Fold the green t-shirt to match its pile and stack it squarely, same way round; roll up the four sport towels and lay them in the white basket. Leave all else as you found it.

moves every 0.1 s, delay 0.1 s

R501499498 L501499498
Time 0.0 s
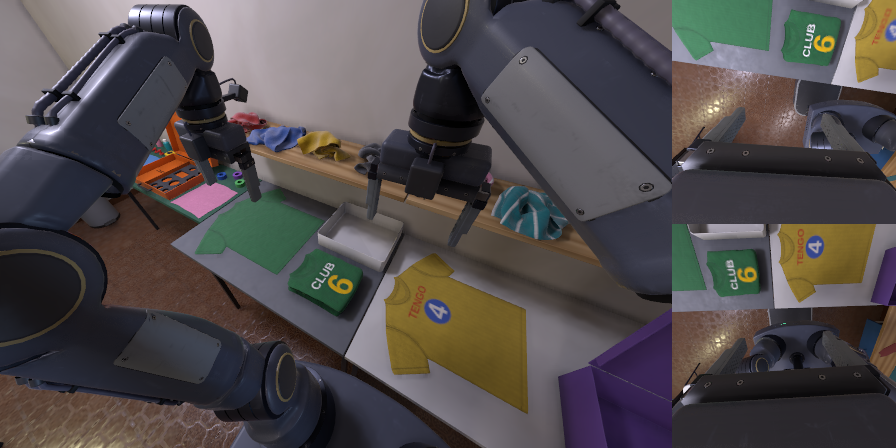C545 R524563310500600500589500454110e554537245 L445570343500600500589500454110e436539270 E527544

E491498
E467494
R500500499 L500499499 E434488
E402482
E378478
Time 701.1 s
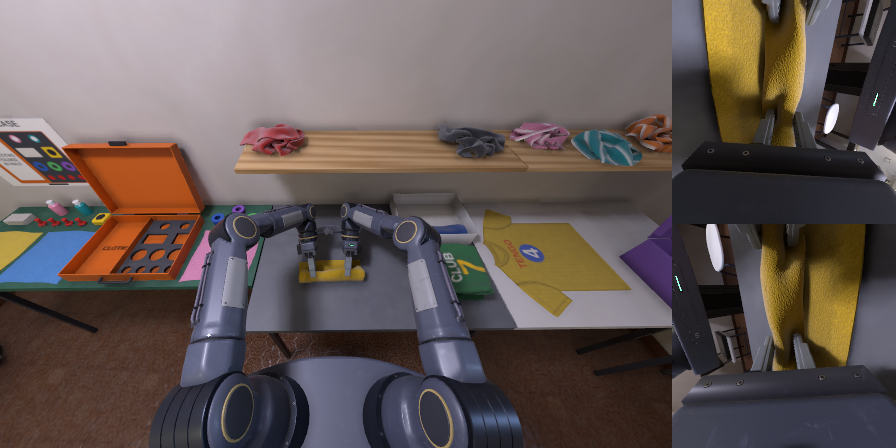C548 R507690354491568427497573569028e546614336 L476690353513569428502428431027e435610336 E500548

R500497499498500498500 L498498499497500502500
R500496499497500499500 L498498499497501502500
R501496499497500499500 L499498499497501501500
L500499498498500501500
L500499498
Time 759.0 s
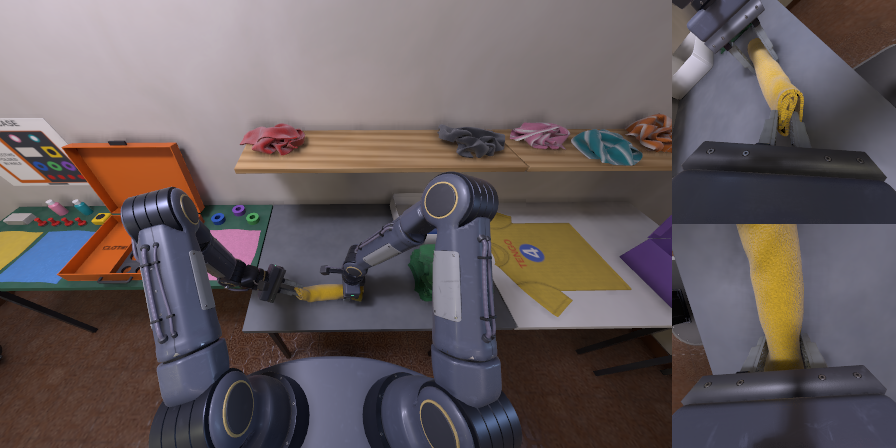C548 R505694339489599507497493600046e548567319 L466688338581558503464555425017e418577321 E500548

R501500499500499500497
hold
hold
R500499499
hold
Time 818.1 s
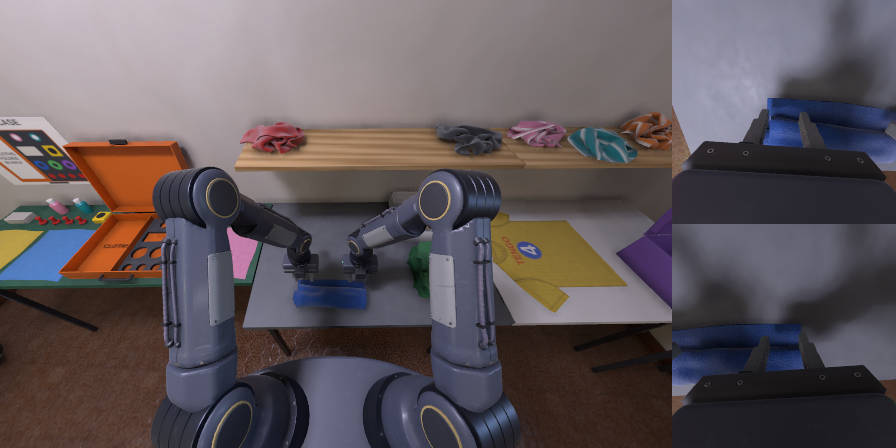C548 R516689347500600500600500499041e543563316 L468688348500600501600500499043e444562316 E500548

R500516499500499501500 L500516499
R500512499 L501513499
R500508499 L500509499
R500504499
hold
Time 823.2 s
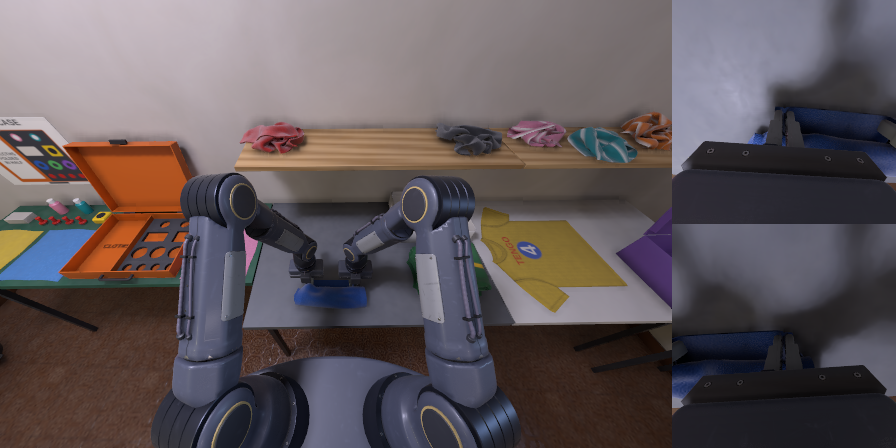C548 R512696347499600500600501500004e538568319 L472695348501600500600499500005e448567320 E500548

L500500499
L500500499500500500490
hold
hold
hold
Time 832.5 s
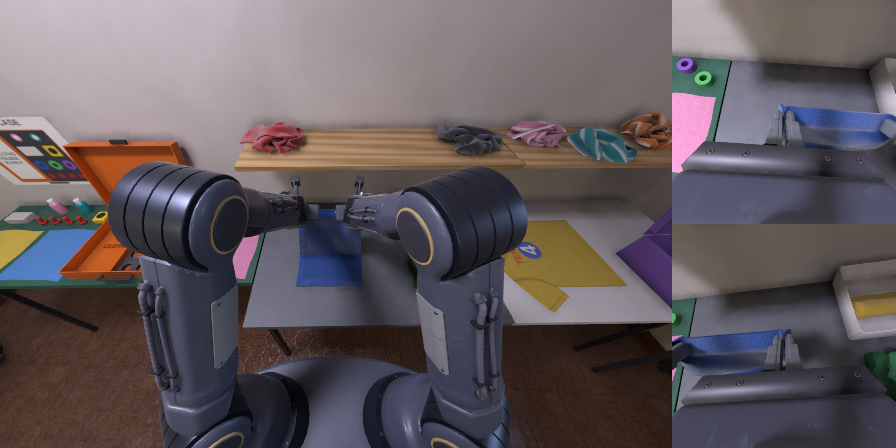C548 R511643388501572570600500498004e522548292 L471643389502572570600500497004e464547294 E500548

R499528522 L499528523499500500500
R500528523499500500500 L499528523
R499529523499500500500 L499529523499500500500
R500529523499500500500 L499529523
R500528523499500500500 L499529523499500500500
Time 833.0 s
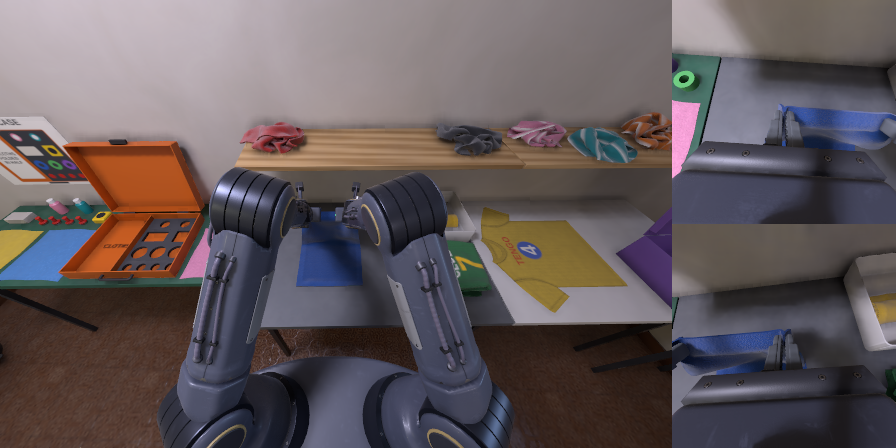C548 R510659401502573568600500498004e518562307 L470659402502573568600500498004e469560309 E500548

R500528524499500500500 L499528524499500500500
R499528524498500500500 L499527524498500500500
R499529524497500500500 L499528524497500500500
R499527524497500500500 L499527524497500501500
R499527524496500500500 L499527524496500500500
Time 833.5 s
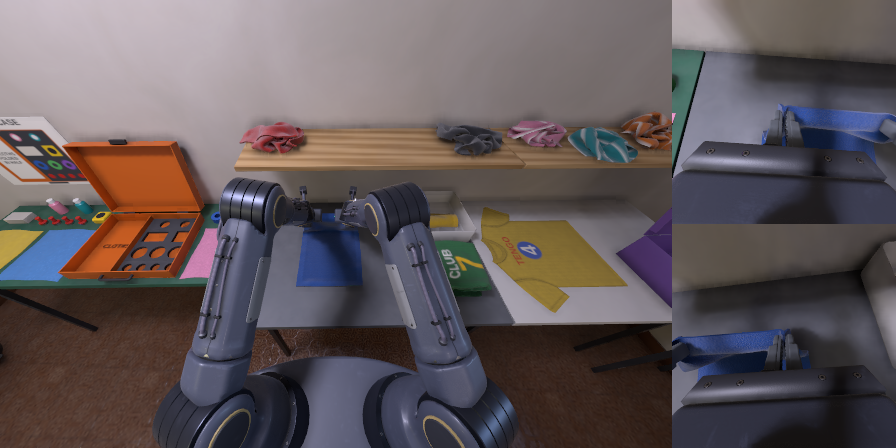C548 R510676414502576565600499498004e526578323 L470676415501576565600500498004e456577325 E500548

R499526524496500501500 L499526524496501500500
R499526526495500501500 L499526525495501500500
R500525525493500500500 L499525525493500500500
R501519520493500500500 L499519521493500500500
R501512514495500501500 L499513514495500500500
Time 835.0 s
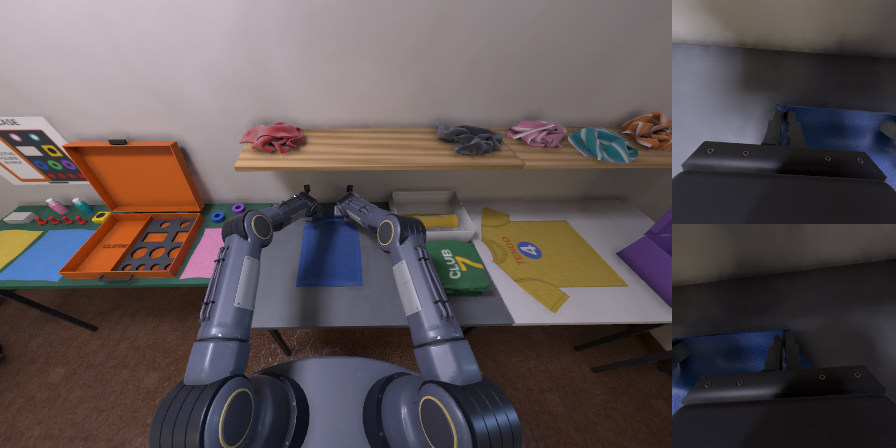C548 R510693431502585553600499498010e536608334 L469693432501585553600500498014e444606336 E500548

R500498499
R500498499
R500499498500500500507 L500499499500500500507
R500498498 L500498499
hold
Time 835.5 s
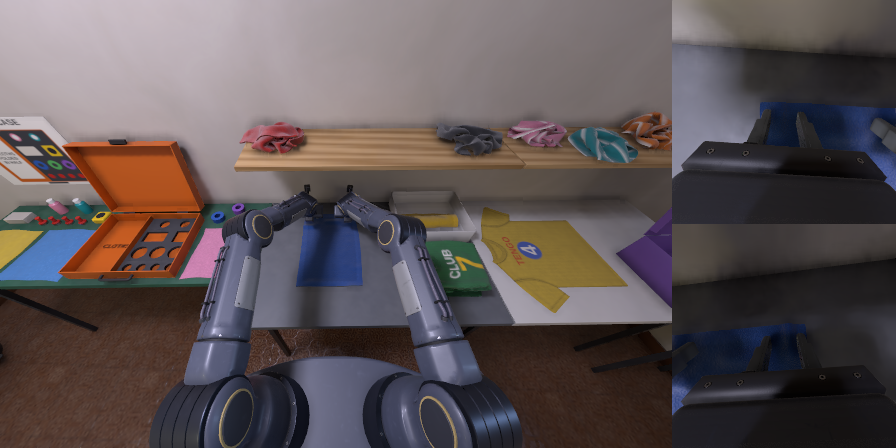C548 R510693431502585553600499498036e536608334 L469693432501585552600501498037e444606336 E500548

hold
hold
R500489497 L501488497501500500500
R500479494501500500505 L501478493502499499505
R501470485 L500469484
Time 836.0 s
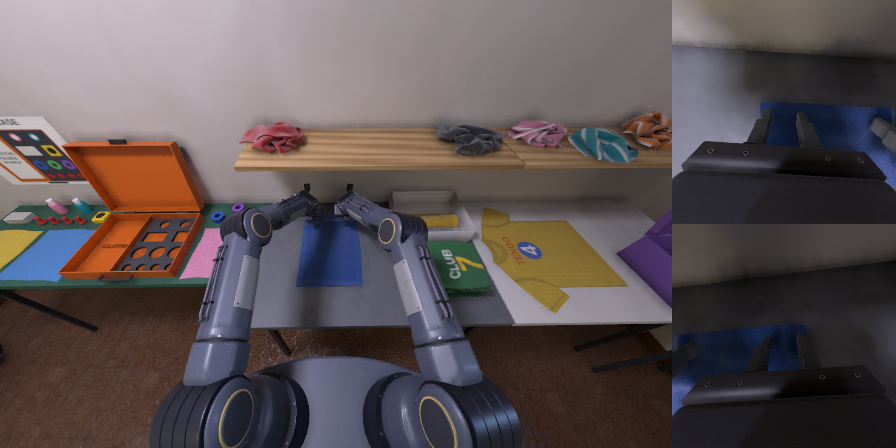C548 R510688430502585553600500498036e536603334 L470688431501584554600500498036e443601335 E500548

R503469474501500501507e511456490 L498469474501500500507e489459488
R506472464500500501500 L497473465500500500500
R508480459 L495480459499501500505
R506489464500495501500 L496488464500506499500
R504496470500489501500 L497496471501511499500
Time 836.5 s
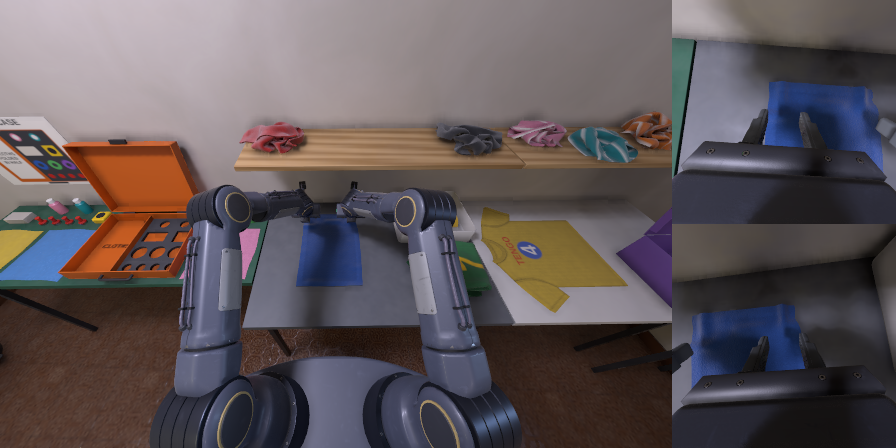C548 R512676413499584554600501501043e541578326 L468676414504584554600499495045e438578326 E500548

R502500477501485502500 L499500477501514498500
R501500479502483502503 L500500478501515498500
R500499479502483502500 L500499479502516498500
R500499481502484502500 L501499481502516498500
R500499483502484503500 L500499482502516497500
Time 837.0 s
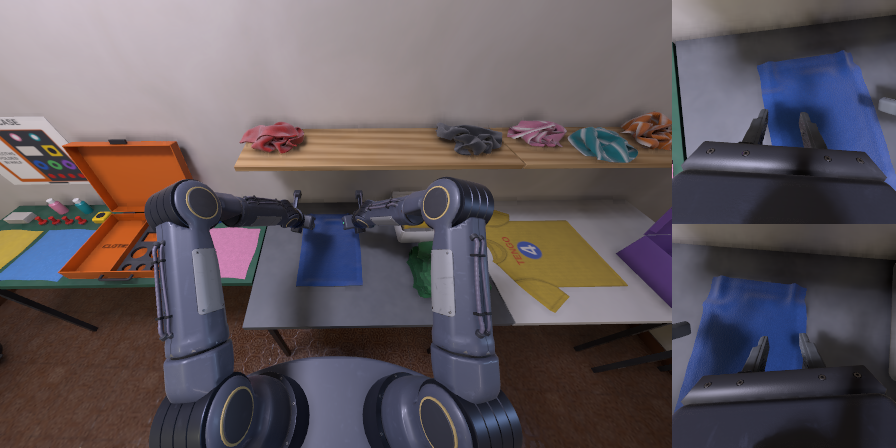C548 R513676402480582554595503530047e553572322 L467676403522582553594497467045e425574322 E500548

R500499483502483503500 L500500483502517497500
R500499484502483502500 L500500483503517498500
R500500484502483502500 L500499484503516498503
R500500485503483503500 L500499485502516497500
R500499486503484503500 L500500485502516497500
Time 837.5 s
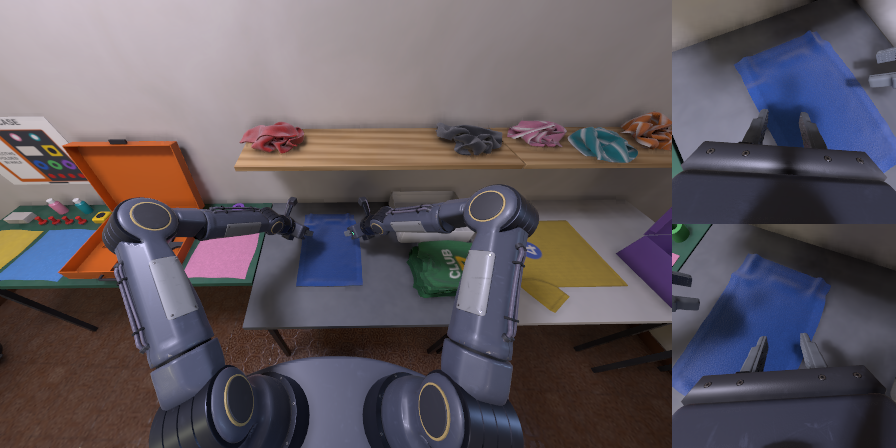C548 R513676394460578548581506559046e577580320 L467676394541578547579495440048e401585317 E500548

R499499486502484502500 L500499486502516498500
R499499486502483502500 L500499486502516498500
R500500485502483503500 L500499486503516498500
R500499485503484503500 L500499485503516497500
R500499485503484502500 L500500485502516497500
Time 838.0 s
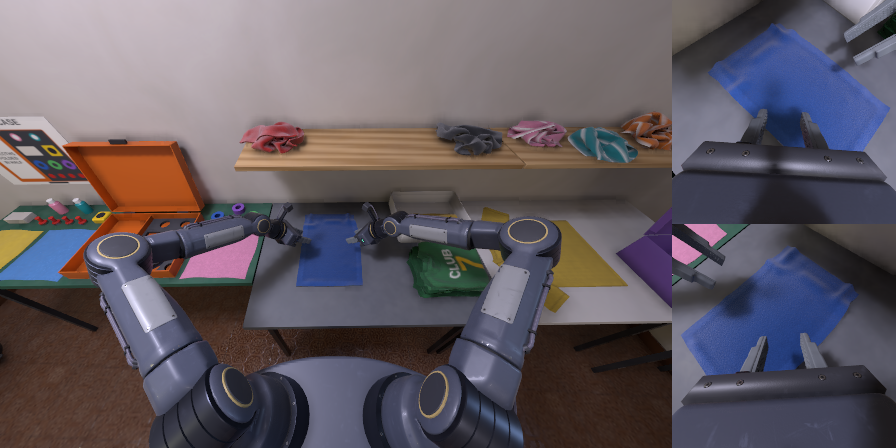C548 R512676386444574536559506581046e597598316 L467675387557574536558495419048e386602310 E500548

R499500484502483502503 L500500484502517498500
R500500484502483503500e518537492 L500499483503517498500
R501500483503483503500e514532492 L499499483503516498500
R501500481503483502500e511529493 L499500481502516497500
R501499480502483502500e508524494 L500500480502516497503e494521494
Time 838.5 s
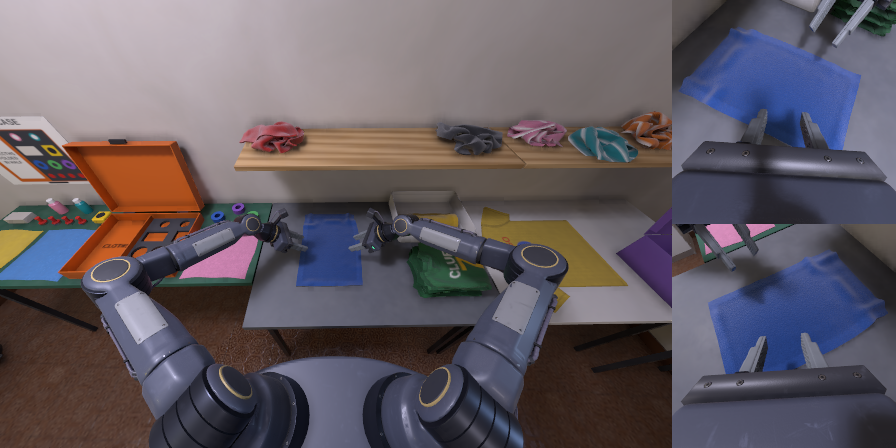C548 R513676377432570519531504595049e606615312 L466676378569570519530496405048e380616306 E500548

R502500480502483502500e504512497 L499500479503516498500e495521494
R502502478502484502500e505518494 L498502477502516498500e497513497
R502499476503485502500 L499500476502515498500e496510494
R503504474502487502500 L499504474502512499503e495513492
R503514471501493501500 L499514470501507499500
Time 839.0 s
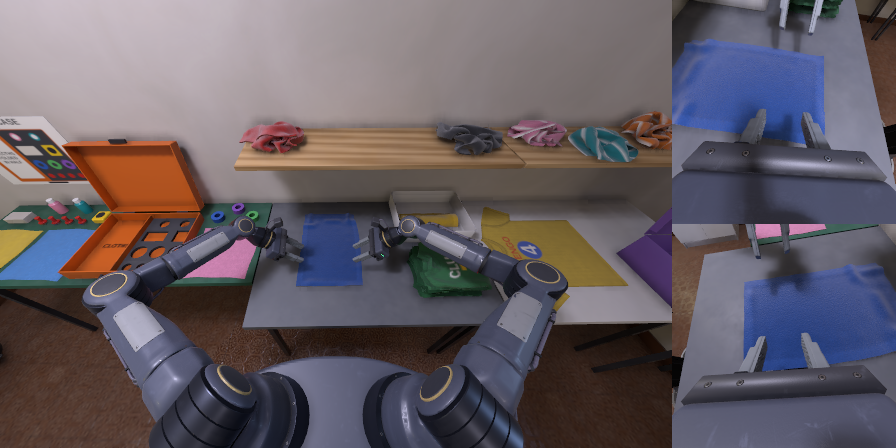C548 R513676367426567503505500600049e609621308 L466676367574567503505500400051e378622303 E500548

R504525468 L498524468
R503525472 L498525472
R503519479 L499519479
R502510489 L500511488
R501503496
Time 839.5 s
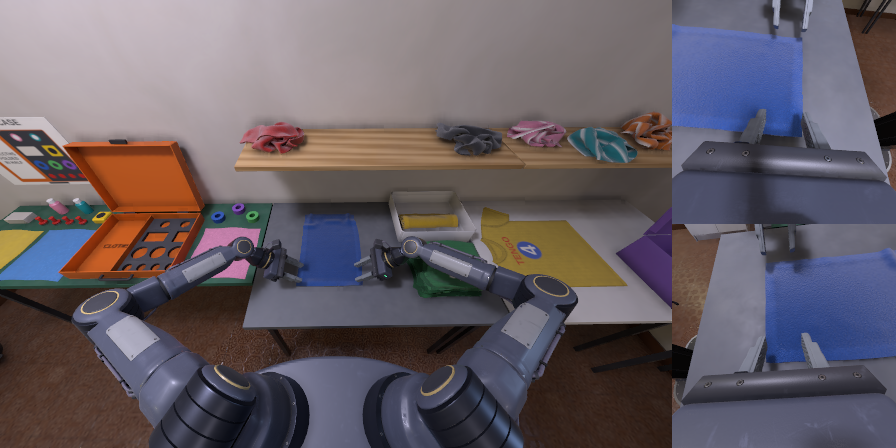C548 R515687354426567501501500600049e614627302 L465687354575567501501500400051e373628295 E500548

hold
hold
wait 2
R500501499 L500501499
R501504499500499500500 L499503499
R502506499 L499506499
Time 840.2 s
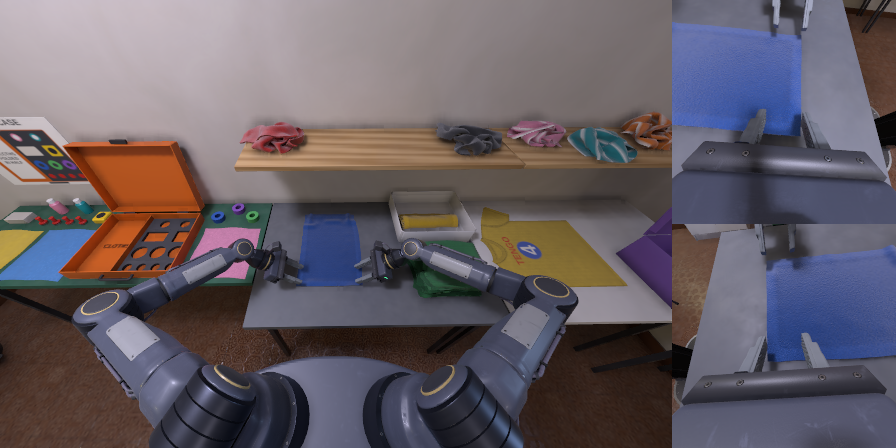C548 R515688353426567500500500600049e614627302 L465688353574567501501500400051e373628295 E500548

R502508499 L499508498
R502508500 L499508498
R502508499 L499508498
R502507499500499500500 L499506498500500501500
R501505499 L499504498
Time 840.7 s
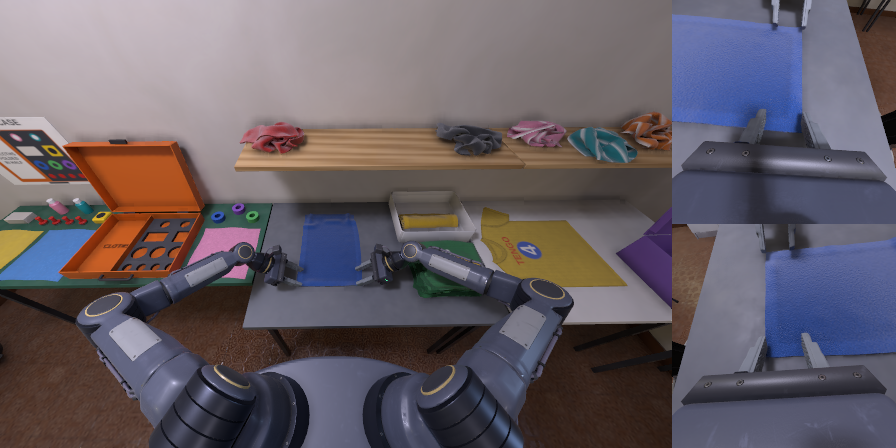C548 R516693353426567499499500600049e614630301 L464693353574567500501500400051e373631294 E500548

L500502499
hold
L500499500500500500497
L500499500500500500496
L500499499500500500509
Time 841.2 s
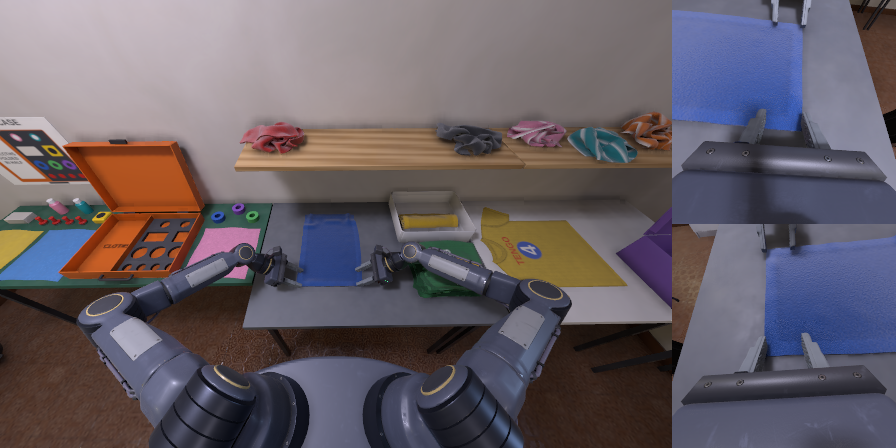C548 R516693353426567499499500600049e613631301 L464693353574567500501500400051e373631294 E500548

hold
hold
hold
hold
hold
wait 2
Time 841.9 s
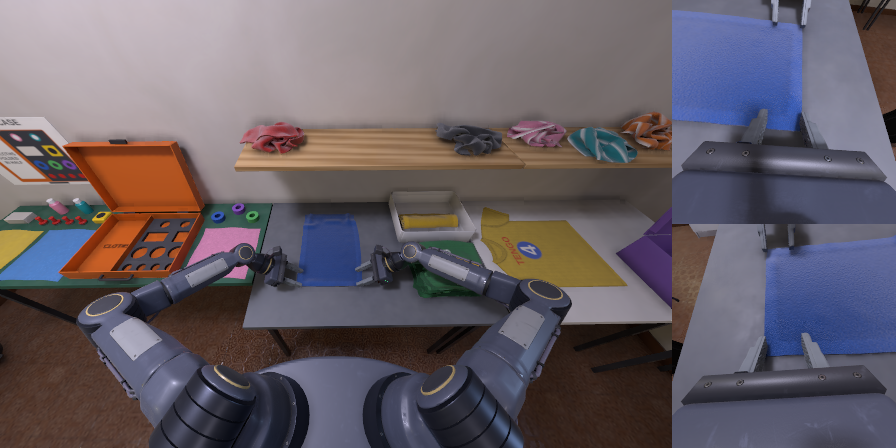C548 R516693353426567499499500600049e613631301 L464693353574567500501500400050e373631294 E500548

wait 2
L500500500
R500501499 L500501500
R500502499 L500502499
R501502500 L500502499
R501502500 L500503499
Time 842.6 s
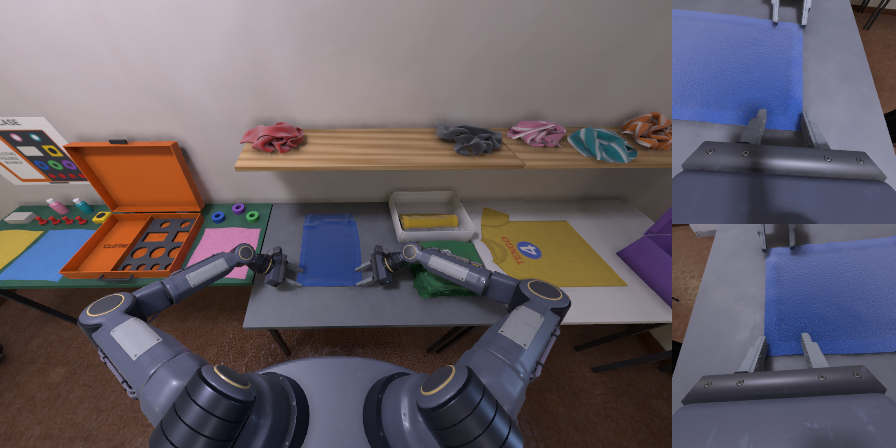C548 R516694353426567499499500600049e613631301 L464694353574567500501500400050e373631295 E500548

R500502499
L500502499
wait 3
R500502499500500500496 L500502499500500500496
hold
hold
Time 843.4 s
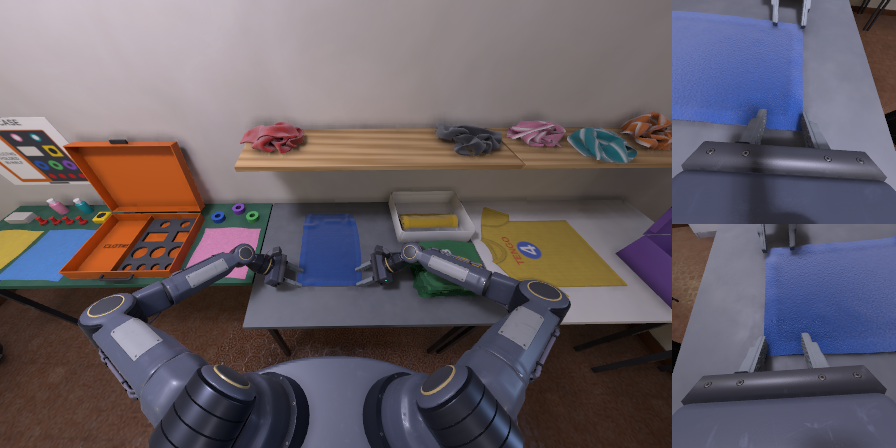C548 R516694354425566499499500600049e613632301 L464694353575567501501500400050e373632294 E500548

hold
R500502499499500499497
L500502499500500501497
R500501499
hold
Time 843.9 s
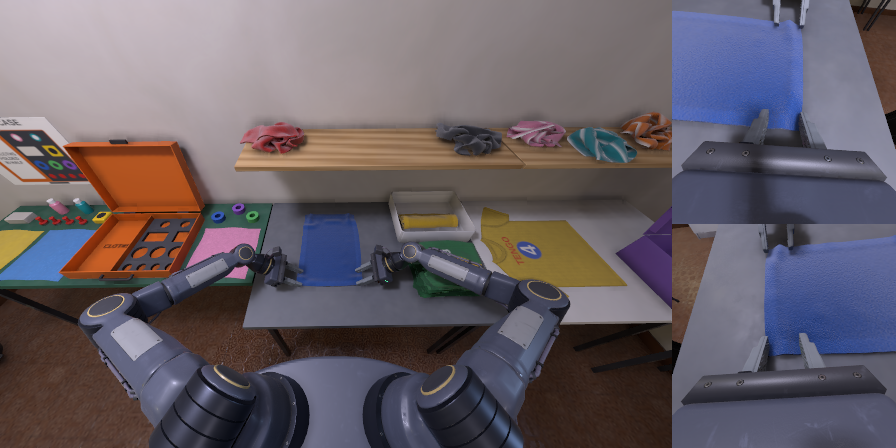C548 R516694354425567499499500600043e613632302 L464694353574567501501501400043e373632294 E500548

R500502499500500500497 L500502499499500501497
hold
L500502498500500500497
hold
R500502498500500499495 L500502498500500501497
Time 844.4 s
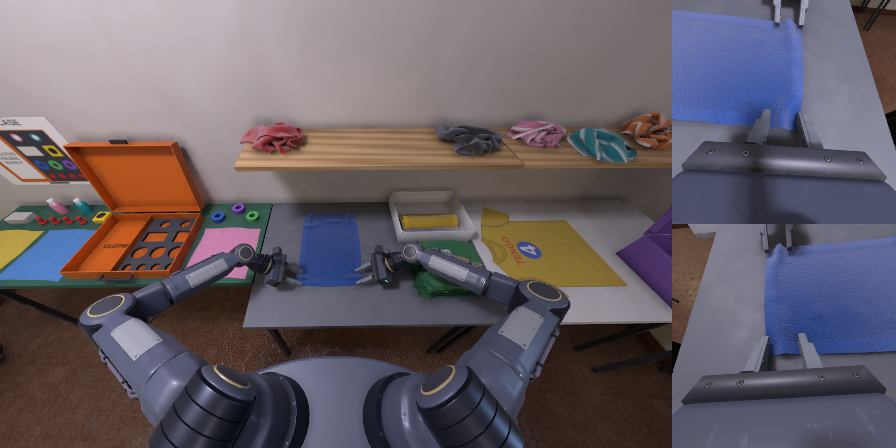C548 R516694354425566499499500600040e613632301 L464694353575566501501501400038e373632294 E500548

hold
hold
hold
R500501498499500500495 L500502499499500500495
R500502498
R500502499500500499497 L501502499500500501497
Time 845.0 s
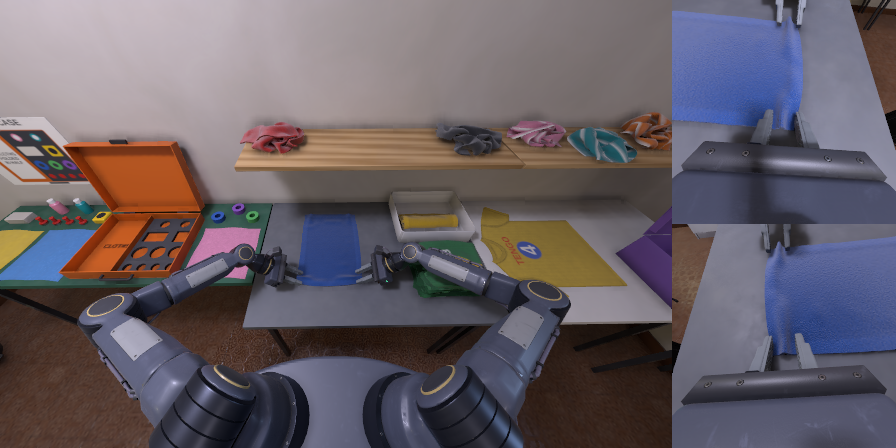C548 R516694354425566499499500600031e614632301 L464694353575567501501500400031e373632294 E500548

hold
R500502498500500500497 L500502498500500500497
hold
hold
R500502499499499499500
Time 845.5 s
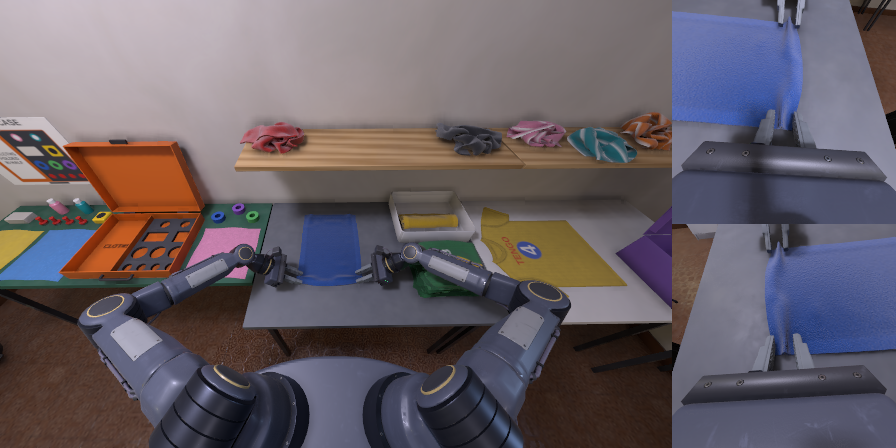C548 R516694354425566500500499600025e614632301 L464694353575566501501501400025e373632294 E500548

R500502498499499499495 L500502498499500501495
hold
R501502498500500499497 L500502499500500501497
hold
R500502498500500500497 L500502498500500501497
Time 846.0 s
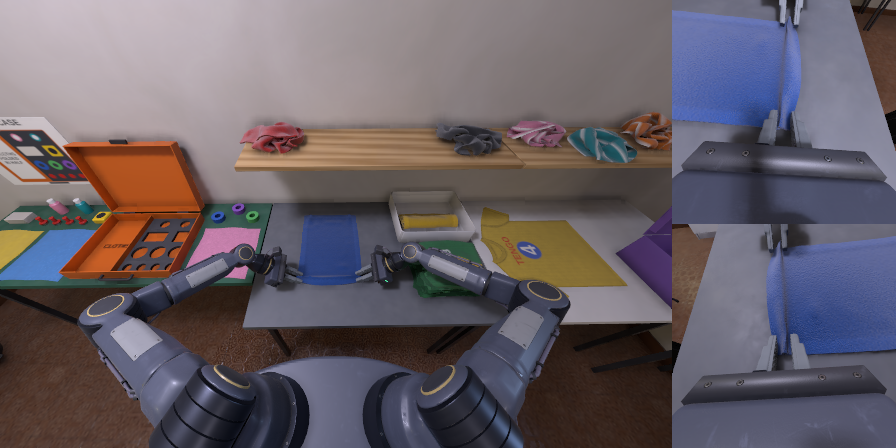C548 R516694354425566499499500600018e613632301 L464694353574567501501501400018e373631294 E500548

hold
hold
R500502499499500499500 L500503499499501500500
R500502499499500499494 L500502499499501500494
hold
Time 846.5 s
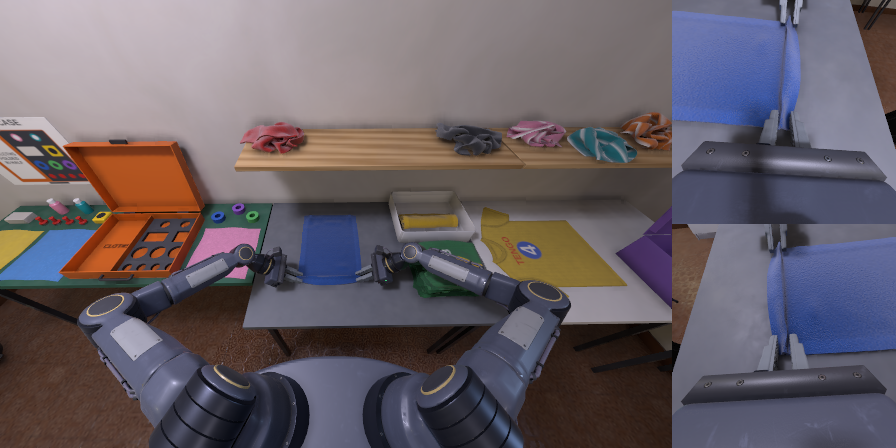C548 R516694354425566500499500600016e613632301 L464694353574567501500501400016e373632295 E500548

hold
hold
R500502498500500499497 L500502498500500501496
R500502498500500499497
hold
hold
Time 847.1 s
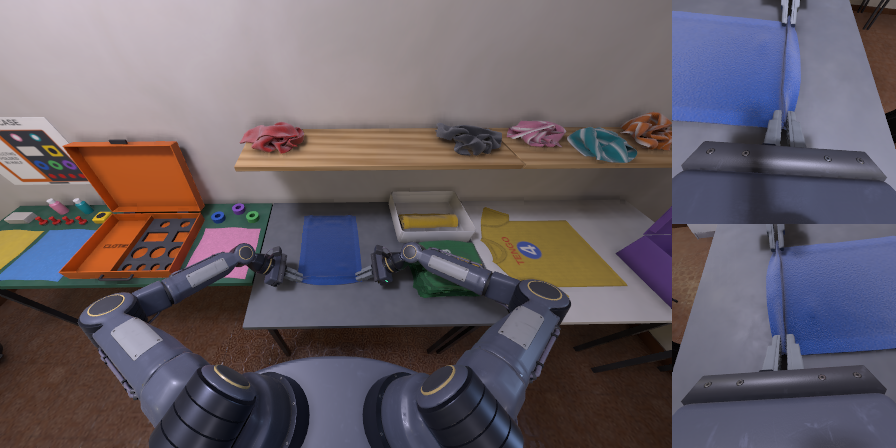C548 R516694354425567500500500600007e613631301 L464694353574567501500501400007e373631295 E500548

hold
hold
hold
hold
L500503498
hold
L500502498
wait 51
L500499499500500500500
hold
hold
hold
L500500499500500500497
hold
hold
L500500499500500500507
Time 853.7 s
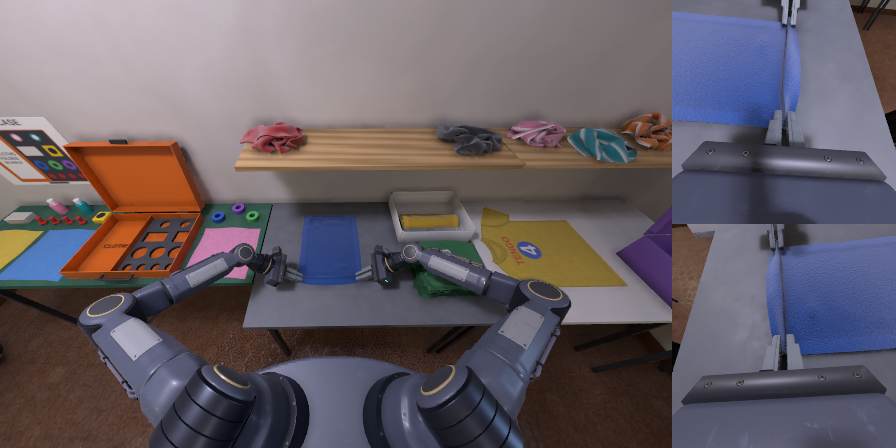C548 R516694354425567500500500600007e613631301 L464694353575567501500501400004e373631294 E500548

L500500499500500500490
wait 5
R500499499500500500500
hold
hold
hold
R500500499500500500497
hold
hold
R500500499500500500506
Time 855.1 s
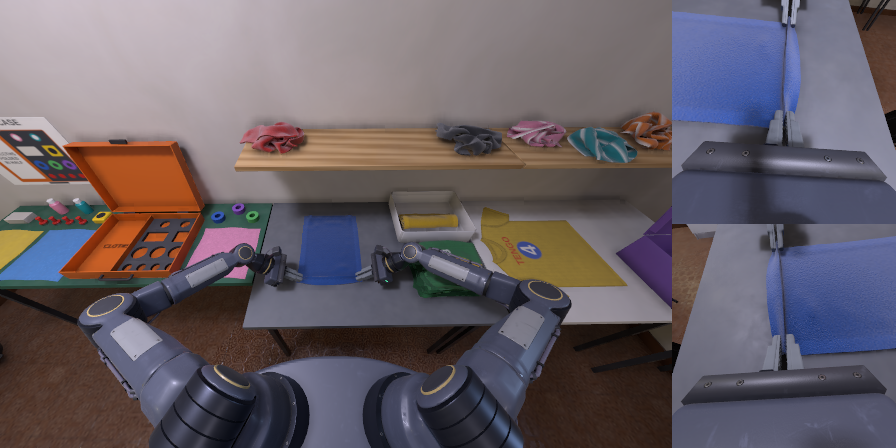C548 R516694354425566500500500600007e614631301 L464694353575567501500501400004e373632294 E500548

hold
hold
R500500500500500500490
hold
hold
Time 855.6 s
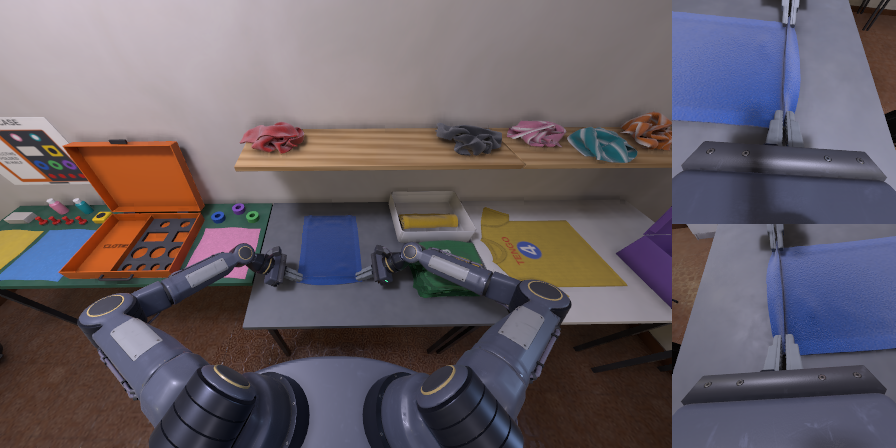C548 R516694354425566500500500600005e614631301 L464694353575567501500501400004e373632294 E500548

R500500499
hold
hold
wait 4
R500492499500499500500 L501492499
R501482499499498502500 L502482500499499498500
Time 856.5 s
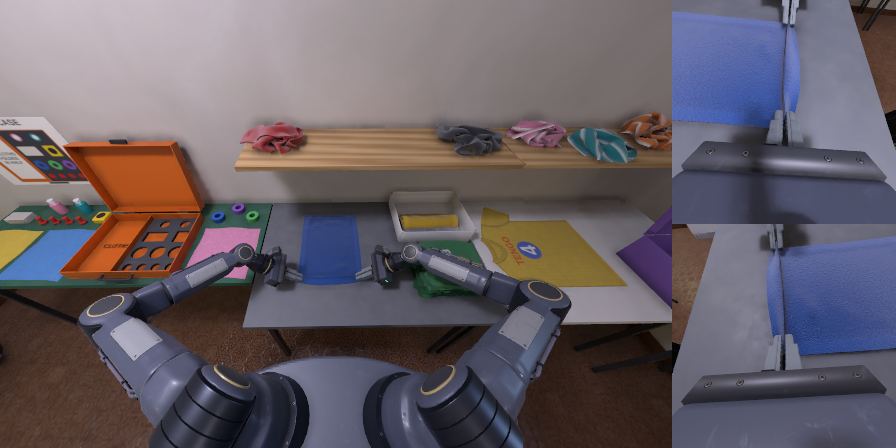C548 R516693354425566500500500600004e614631301 L464693353575567500500500400004e373631294 E500548

R501468501499499505500 L502468501499499495500
R501458502500500507500 L501458502500500493500
R500452503500500509500 L500453503500500491500
R499452504500499510500e504499494 L500453504500500490500e497498495
R499452504500499511500e503502494 L500451505500500489500e496500494
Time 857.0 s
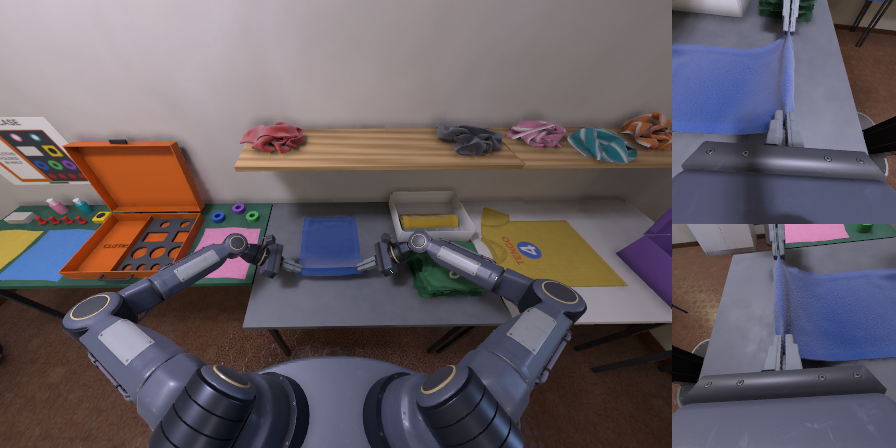C548 R517673355418557498499501600004e616626298 L464674354582558501501499400004e371626291 E500548

R500452503500500512500e503503495 L500451504500500488500e498502495
R500451503500500512500e503503495 L500451504501500488500e498504495
R500451503499500513500 L500451504501500487500e500503499
R500452503499500513500 L500452503500500487500e501502501
R500452503500500513500 L500452503500500487500
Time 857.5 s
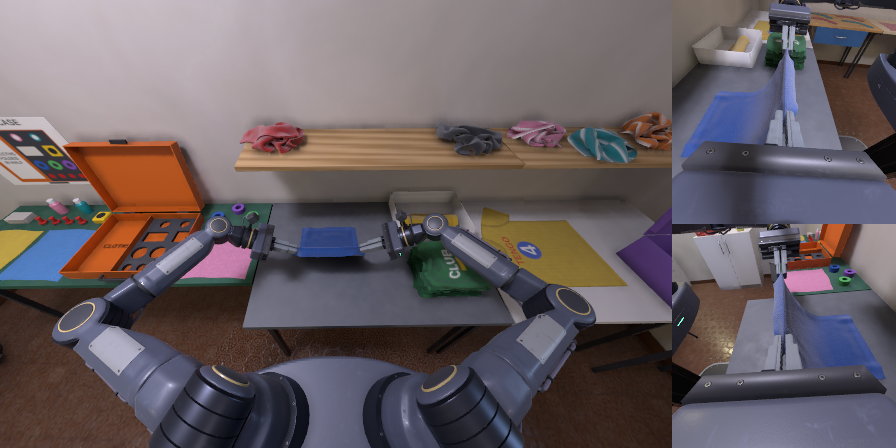C548 R517648357408538498498501600004e618627296 L464648357592539501501500400004e370626289 E500548

R500451502500500512500 L499451503500500488500
R500451501500500511500 L499451502500500489500
R501451501500500511500 L500451501500500489500
R501452501500500511500 L500452501501500489500
R501451501500500510500e497499505 L500451501501500490500e503500506
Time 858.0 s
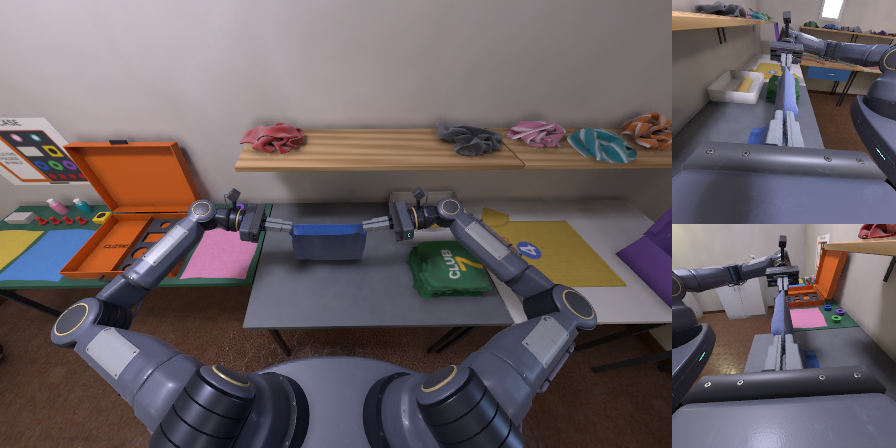C548 R517624359402520498498500600004e618626296 L464624359598521501501499400004e370625290 E500548

R500453501500500509500 L500454501500500491500e503497507
R500462501500500508500 L499462500500500492500e502496505
R501472500500500506500 L499472500500500494500
R501485499500500504500 L500485499
hold
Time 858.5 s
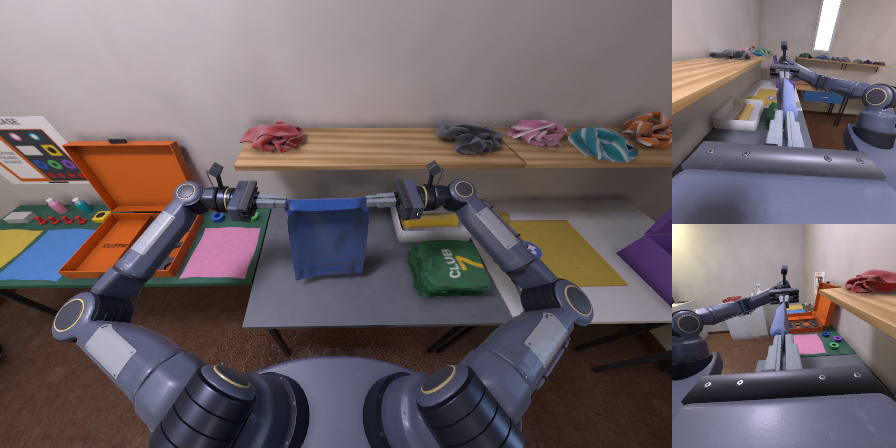C548 R517601360400505498498500600004e616624299 L464601359600505500500499400004e371621293 E500548

L499500499500500499500
hold
hold
hold
hold
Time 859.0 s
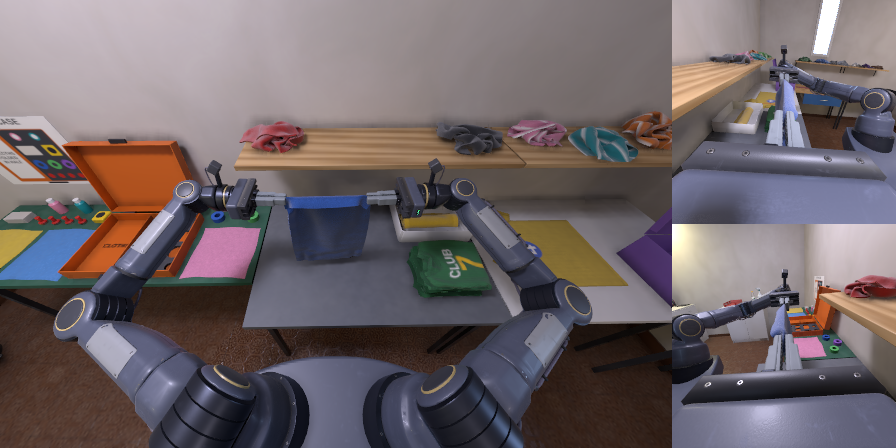C548 R517601360400504498498500600004e616624299 L464601359600504500500499400004e371622293 E500548

hold
hold
hold
hold
hold
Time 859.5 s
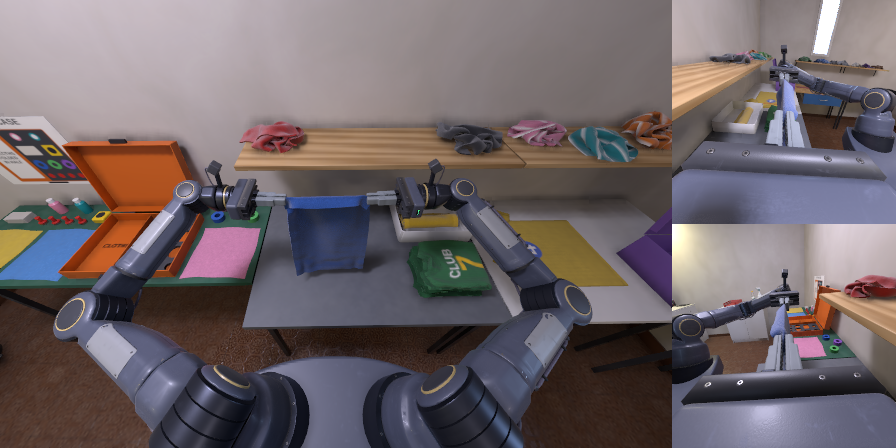C548 R517601360400504498498500600004e616624299 L464601359600504500500499400004e371622293 E500548

hold
hold
hold
hold
hold
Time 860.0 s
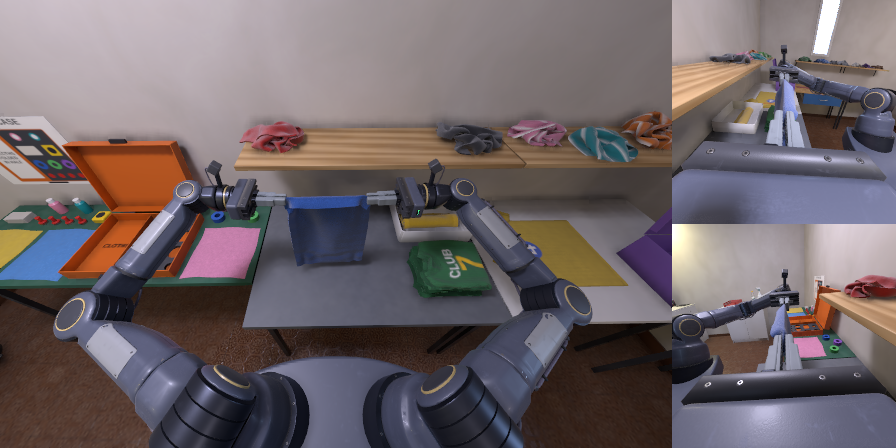C548 R517601360400504498498500600004e616624299 L464601359600504500500499400004e371622293 E500548

hold
hold
hold
hold
hold
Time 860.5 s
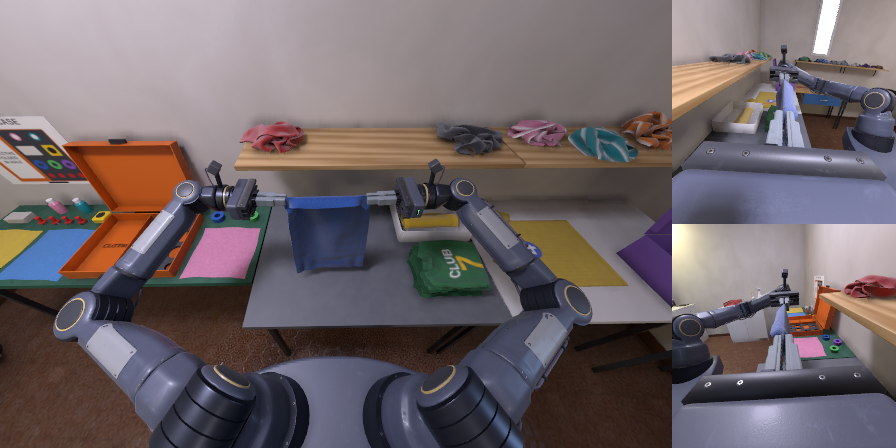C548 R517601360400504498498500600004e616624299 L464601359600504500500499400004e371622293 E500548

hold
hold
hold
hold
hold
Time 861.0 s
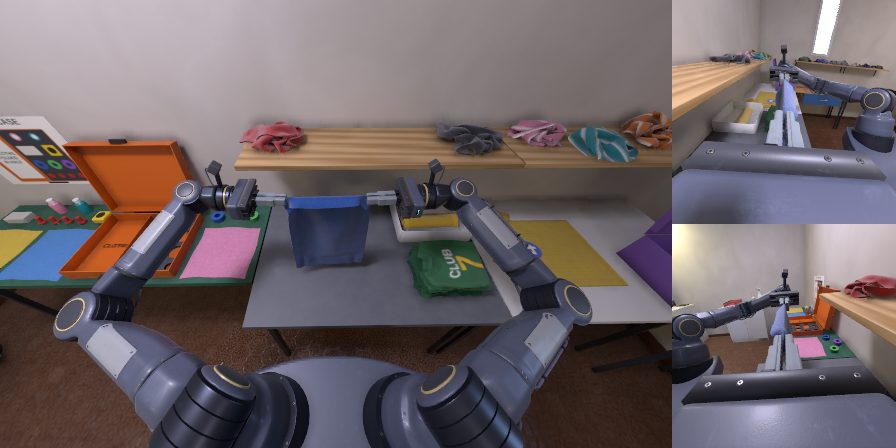C548 R517601360400504498498500600004e616624299 L464601359600504500500499400004e371622293 E500548

hold
hold
hold
hold
hold
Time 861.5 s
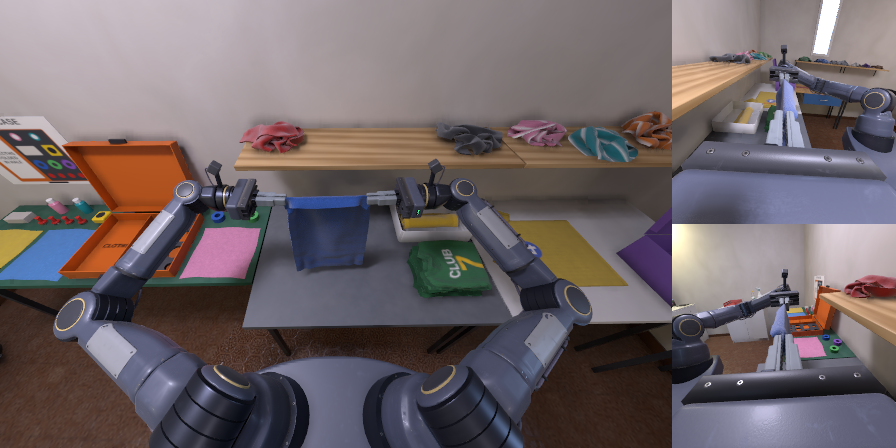C548 R517601360400504498498500600004e616624299 L464601359600504500500499400004e371622293 E500548

hold
hold
hold
hold
hold
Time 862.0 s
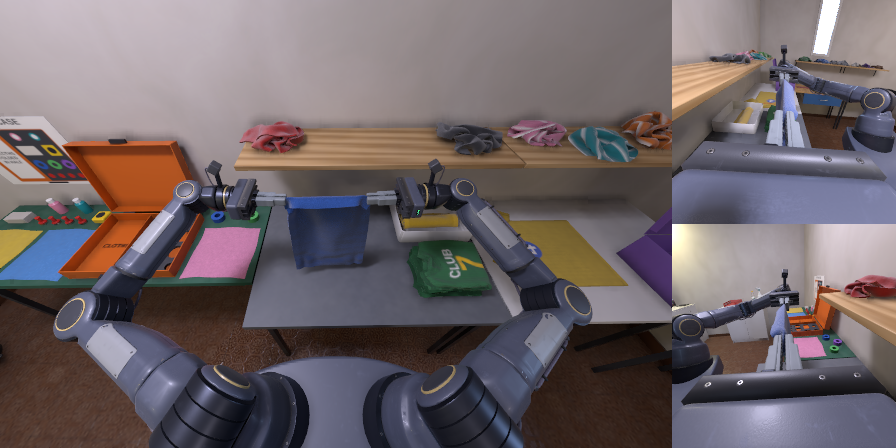C548 R517601360400504498498500600004e616624299 L464601359600504500500499400004e371622293 E500548

hold
hold
hold
hold
hold
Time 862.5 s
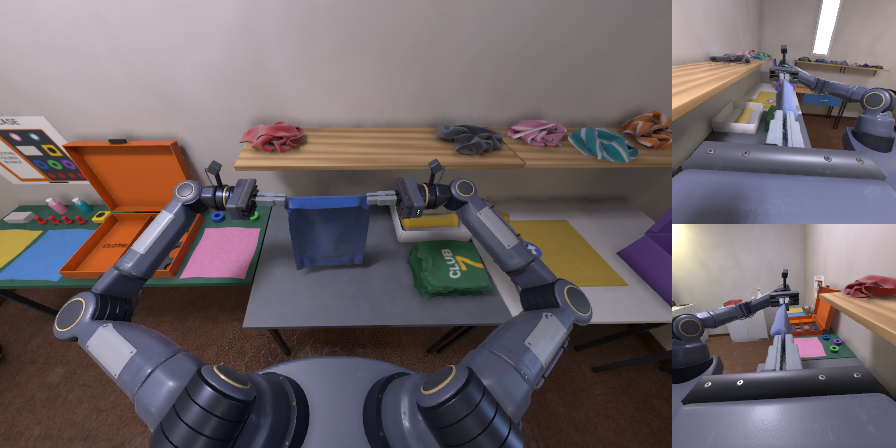C548 R517601360400504498498500600004e616624299 L464601359600504500500499400004e371622293 E500548

hold
R501499499486501500500 L499499499487499500500
R501499499473501499500 L500499499474499500500
R501499498468501499500 L500499498468499500500
R501500499468501499500 L499499499468498499500
